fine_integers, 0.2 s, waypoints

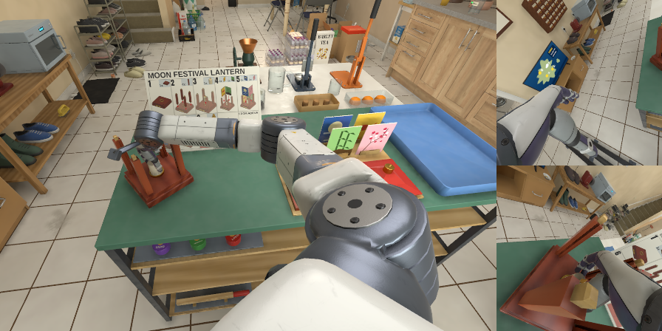R 679 -348 82, -1 -11 -99, 98 -18 1, 43, tips 15 17 124, 24 76 125, 6 75 125, -10 42 57, -22 42 51. L 594 52 273, 0 0 -100, -100 0 0, 96, tips 15 12 123, 21 -106 124, 4 -106 125, -13 -107 122, -28 -104 102. Base. Head -54 44. Camera 98 -67 621, 42 -58 -69, -81 -58 0
67926,-34807,8171,23506,19609,-1196,4318,1496,1710,12437,2400,7577,12537,627,7478,12529,-1019,4243,5670,-2182,4158,5139,59404,5215,27343,22221,-22196,-9,9600,1503,1196,12309,2111,-10564,12424,401,-10617,12530,-1256,-10692,12153,-2815,-10436,10223,0,0,0,-9468,7682

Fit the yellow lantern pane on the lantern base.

67912,-34807,8217,23505,19606,-1186,4920,1501,1469,12435,2394,7882,12534,627,7855,12525,-1019,4143,6070,-2082,3958,5639,59382,5225,27367,22223,-22193,-5,9600,1502,1196,12309,2112,-10564,12424,401,-10617,12530,-1256,-10692,12153,-2815,-10436,10223,-3,5,1,-9466,7680
